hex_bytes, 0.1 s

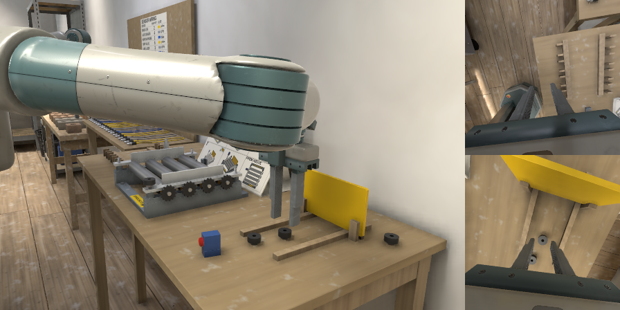R 117 322 746, 0 100 0, 64 0 -77, 43. L -533 180 1324, 0 100 0, 85 0 52, 43. Base. Camera 375, 0 24 97, 100 -1 0

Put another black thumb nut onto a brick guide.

8098038738038257E4AA3800800800800800800A90800800800
